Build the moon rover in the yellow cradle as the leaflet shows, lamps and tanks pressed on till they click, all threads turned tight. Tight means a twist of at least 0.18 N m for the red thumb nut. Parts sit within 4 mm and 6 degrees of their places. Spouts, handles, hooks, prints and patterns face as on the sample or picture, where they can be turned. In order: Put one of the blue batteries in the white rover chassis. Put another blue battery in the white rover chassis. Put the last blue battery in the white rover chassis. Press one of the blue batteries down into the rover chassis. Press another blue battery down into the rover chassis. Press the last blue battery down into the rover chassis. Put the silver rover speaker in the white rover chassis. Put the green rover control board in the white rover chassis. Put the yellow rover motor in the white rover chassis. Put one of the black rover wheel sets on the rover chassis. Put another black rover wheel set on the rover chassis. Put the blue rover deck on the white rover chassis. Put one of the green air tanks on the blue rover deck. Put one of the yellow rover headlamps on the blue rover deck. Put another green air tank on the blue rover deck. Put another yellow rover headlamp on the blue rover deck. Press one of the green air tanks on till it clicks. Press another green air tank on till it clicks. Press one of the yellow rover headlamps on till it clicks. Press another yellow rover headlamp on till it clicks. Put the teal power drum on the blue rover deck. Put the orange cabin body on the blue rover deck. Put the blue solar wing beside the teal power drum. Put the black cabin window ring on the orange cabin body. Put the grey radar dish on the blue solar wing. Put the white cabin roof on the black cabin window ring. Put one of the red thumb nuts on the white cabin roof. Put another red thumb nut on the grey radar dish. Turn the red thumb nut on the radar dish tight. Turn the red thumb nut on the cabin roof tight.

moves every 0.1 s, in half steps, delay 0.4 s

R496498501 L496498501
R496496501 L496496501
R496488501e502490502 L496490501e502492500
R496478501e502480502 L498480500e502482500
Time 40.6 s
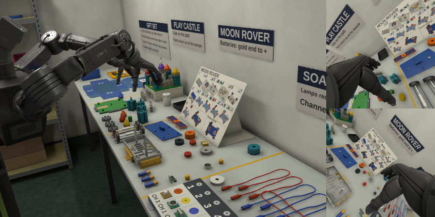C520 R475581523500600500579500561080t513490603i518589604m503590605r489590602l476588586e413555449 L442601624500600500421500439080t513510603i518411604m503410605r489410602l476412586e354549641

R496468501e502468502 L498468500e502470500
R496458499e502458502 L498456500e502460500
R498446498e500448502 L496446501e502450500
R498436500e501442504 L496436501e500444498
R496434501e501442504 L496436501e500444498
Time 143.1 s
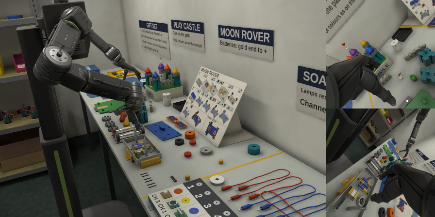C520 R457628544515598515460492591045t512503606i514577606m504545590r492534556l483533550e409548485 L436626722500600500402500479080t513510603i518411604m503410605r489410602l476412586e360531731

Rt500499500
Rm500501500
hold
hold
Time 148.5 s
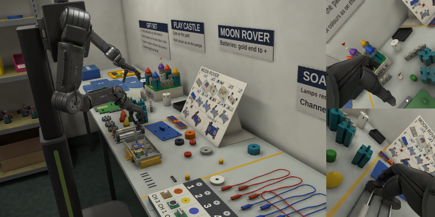C520 R450655617499600500592500538010t513528604i520550605m506551605r492534553l482533548e393595542 L436627722500600500402500479080t513510603i518411604m503410605r489410602l476412586e361531731

R499468494t501510497m500497499r500500498l500500498e510500486
R504442485t501509497i498494498r500500498e511496476
R510418470l500501498e507492465
R519412447i499495498r499501499e511486448
R532426421e517480429
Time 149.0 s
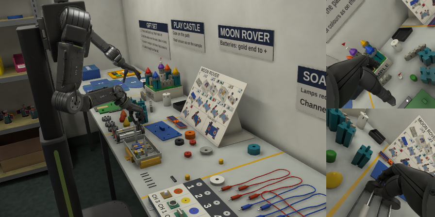C520 R450653617499600501592500538010t513528604i520550605m505551605r492534550l483533545e394595541 L436627722500600500402500479080t513510603i518411604m503410605r489410602l476412586e361531731

R541450400l500501499e524472412
R547478387t501509498m500498499r500501499e529462403
R548498382498502498500e531454403
R548510382r500501499e530448407
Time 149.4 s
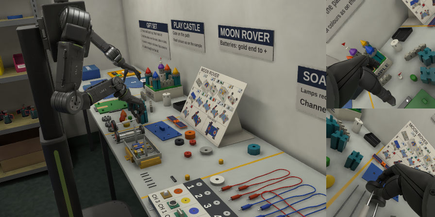C520 R453640610499600501592500538010t512528604i520550605m505551605r492534548l482534543e396593533 L435627722500600500402500479080t513510603i518411604m503410605r489410602l476412586e361531731

R542516397i499496499r500501499
R532518423
R520516451
R510512472
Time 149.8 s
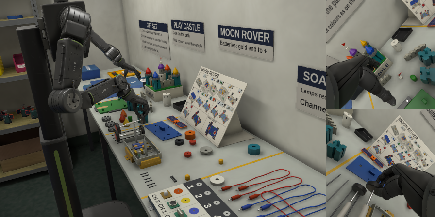C520 R460638591500600500593500538010t512527604i520550605m505551604r492535547l482535543e400586517 L436626722500600500402500479080t513510603i518411604m503410605r489410602l476412586e361531731

R504508485
R501504492
hold
hold
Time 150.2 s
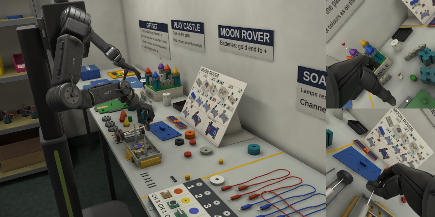C520 R465641580500600500593500538010t512528604i520550605m505551605r492536547l482535543e403581509 L436626722500600500402500479080t513510603i518411604m503410605r489410602l476412586e361531731

hold
R498506498498502502500
R498512500497504506500
R498524500497506508500
R498530500
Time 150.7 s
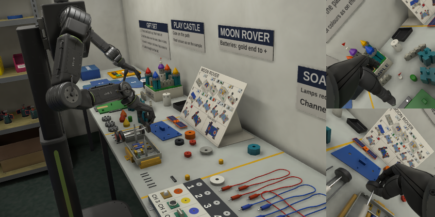C520 R465641579500600500593500537010t512528604i520550605m505551605r492536547l482535543e403581509 L436626722500600500402500479080t513510603i518411604m503410605r489410602l476412586e361531731

R498530498499504504500
R498526498
R498518498
R498512498
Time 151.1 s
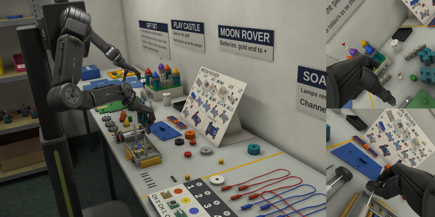C520 R465645580496600498594504535010t512528604i520550605m505551605r492536547l482535543e403583511 L436626722500600500402500479080t513510603i518411604m503410605r489410602l476412586e361531731

hold
hold
hold
R500512498500500502500
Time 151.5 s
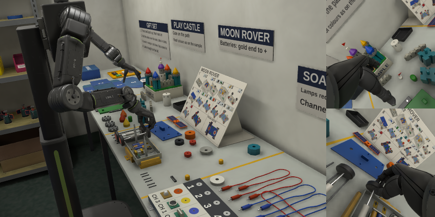C520 R465648580495600498594505534010t512528604i520550605m505551605r492536547l482535543e403584513 L436626722500600500402500479080t513510603i518411604m503410605r489410602l476412586e361531731

R500522500499500504500
R500524500
R500516500
hold
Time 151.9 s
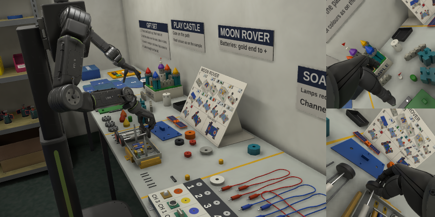C520 R465649580495600498594505534010t512528604i520550605m505551605r492536547l482535543e403584513 L436626722500600500402500479080t513510603i518411604m503410605r489410602l476412586e361531731

Rt502506498i499496499m500498500
Rt501502500i500499500m500499500
Rt500499500i500501500m500501500
Rt500499500i500501500
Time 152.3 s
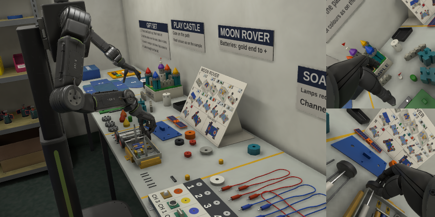C520 R465652580494600497594507534010t512528604i520550605m505551605r492536547l482535543e403585514 L436627722500600500402500479080t513510603i518411604m503410605r489410602l476412586e361531731

Rt500498500i500502500m500502500
Rt500498500i500503500m500503500
Rm500502500
Rr500500503l500500502
Rr500499503l500499503
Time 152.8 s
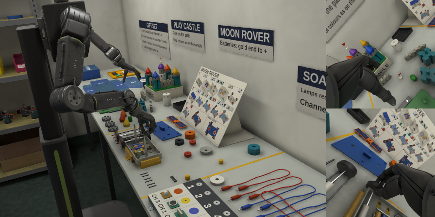C520 R465652580494600497594507534013t512526605i520552606m505552605r492536547l482535543e403585514 L436626722500600500402500479080t513510603i518411604m503410605r489410602l476412586e361531731

Rr500498506l500498505
Rr500499503l500499503
hold
Rr500500502l500500501
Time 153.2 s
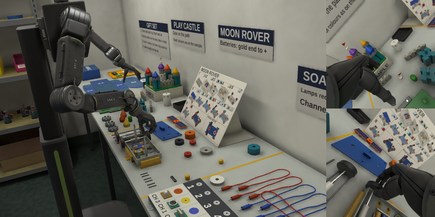C520 R465652580493600497594507534017t512524605i520554606m505554605r492536548l482535544e403585514 L436626722500600500402500479080t513510603i518411604m503410605r489410602l476412586e361531731

hold
Rl500500501
R496492503r500500502l501500501
R493478509l501500501
R486468528502498498500t500497500i500503500m500503501l500500501
R475464554503496494500l500500501
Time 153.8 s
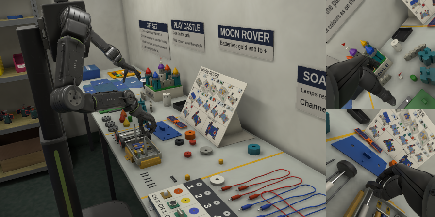C520 R465652580493600497594507534017t512524605i520554606m505554605r492534554l482533548e403585514 L436626722500600500402500479080t513510603i518411604m503410605r489410602l476412586e361531731

R466468575503496492500m500503500
R460476588503496492500e473530556
R463488582503496494500
R471500565503496495500
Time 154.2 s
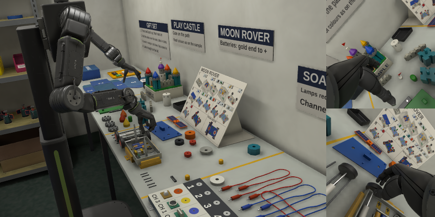C520 R464649583494600498594506535020t512523605i520556606m505556605r492534555l482533549e402586516 L436626722500600500402500479080t513510603i518411604m503410605r489410602l476412586e361531731

R481506539
R489506520502498498500
hold
hold
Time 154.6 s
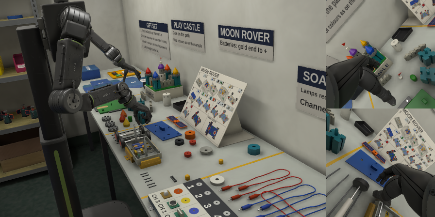C520 R458646597499600499593502537024t512521605i520557606m505558605r492534555l482533550e398590525 L435627722500600500402500479080t513510603i518411604m503410605r489410602l476412586e361531731

hold
hold
R498516498502500500500
R498532498
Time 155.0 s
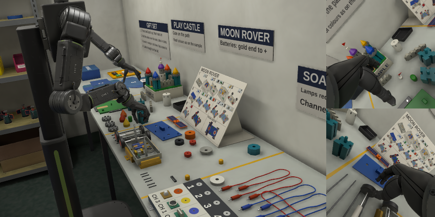C520 R456646601500600499593500538024t512521605i520557606m505558605r492534555l482533550e397591527 L436626722500600500402500479080t513510603i518411604m503410605r489410602l476412586e360531731

R500542498
R500540498t501505500i500496500m500498500
R500530498t501507500i500494500m500492500
R500518498i500494500m500495500
Rt500506500i500494500m500495500
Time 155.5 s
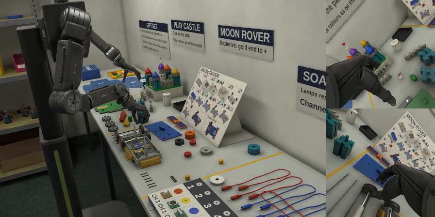C520 R456650601500600500593500538024t512521605i520557606m505558605r492534555l482533550e397591528 L436627722500600500402500479080t513510603i518411604m503410605r489410602l476412586e360531731

Rt500502499i500498499m500499500
Rt500507498i499496499m500497499r500500499
Rt501512496i499494498m500495498r500500497l500500498
Rt501514495i499493497m500495497l501500498
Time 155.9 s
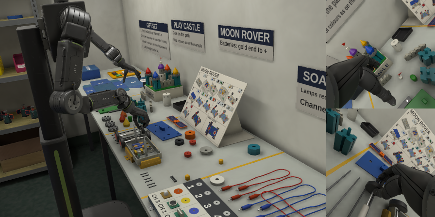C520 R456654601500600500593500538012t513527605i520552606m505552605r492534555l482533550e397592529 L436627722500600500402500479080t513510603i518411604m503410605r489410602l476412586e360531731

Rt501514495i499492497m499494497
Rm499494498r500500498l501501498
Rr500500498l500500498
Rt502513496r500500498l500500498
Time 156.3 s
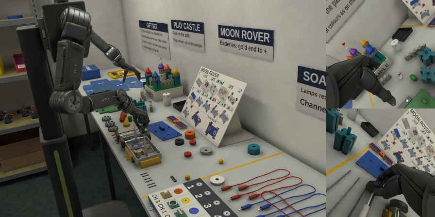C520 R456655601500600500593500538010t513529604i520551606m506551605r492534553l482533548e397592529 L435627722500600500402500479080t513510603i518411604m503410605r489410602l476412586e361531731

hold
R498488498t502512496r500500498l500500498
R498468498i499494498m500495498r500500498
R497436496t501511496r500500498
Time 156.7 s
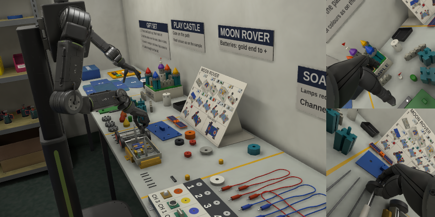C520 R456655601500600500593500538009t512529604i520550605m505551605r492534551l482533546e397592529 L436627722500600500402500479080t513510603i518411604m503410605r489410602l476412586e361531731

R499404496m500496498r500501498l500501499
R506386483t501510497e512488468
R515384464i499495499l500501499
R526400436r499501499l500501499
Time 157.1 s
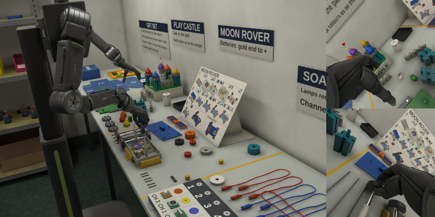C520 R456650601500600500593500538010t513528604i520550605m505551605r492534549l482533544e396591528 L436627722500600500402500479080t513510603i518411604m503410605r489410602l476412586e361531731

R536426408m500497499
R545448389
R550462380r500501500
R550466376
